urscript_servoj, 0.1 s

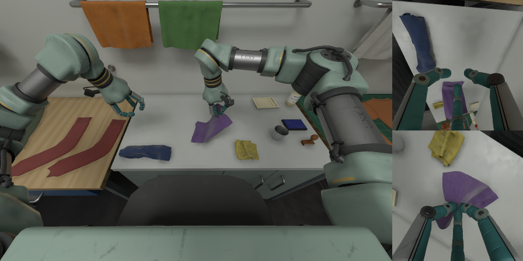R joints 97 17 -95 90 -130 123 119, 514 -93 571, 0 -22 -97, -1 97 -22, 1, tips 0 -12 147, 4 4 147, -6 4 147. L joints 75 52 -54 115 126 -122 -49, 495 245 617, 25 -18 -95, 84 52 13, 30, tips 0 23 147, 20 -12 147, -20 -12 147. Torso joints 347. Base. Head 0 52. Camera 102 1 974, 62 0 -79, 0 -100 0
servoj([1.7002, 0.3035, -1.6599, 1.5721, -2.2682, 2.1510, 2.0730]) # right
rq_move(254) # right
set_thumb([0.000, -0.012, 0.147]) # right
set_index([0.004, 0.004, 0.147]) # right
set_middle([-0.006, 0.004, 0.147]) # right
servoj([1.3111, 0.9093, -0.9486, 2.0124, 2.1989, -2.1345, -0.8514]) # left
rq_move(201) # left
set_thumb([0.000, 0.023, 0.147]) # left
set_index([0.020, -0.012, 0.147]) # left
set_middle([-0.020, -0.012, 0.147]) # left
set_torso([0.347])
set_base([0.000, 0.000, 0.0000])
set_head([-0.0023, 0.9019])

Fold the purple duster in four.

servoj([1.7748, 0.3162, -1.6810, 1.6202, -2.2455, 2.2160, 2.0595]) # right
rq_move(232) # right
set_thumb([0.000, 0.006, 0.138]) # right
set_index([-0.017, -0.009, 0.131]) # right
set_middle([0.016, -0.009, 0.131]) # right
set_base([0.000, 0.000, 0.0002])
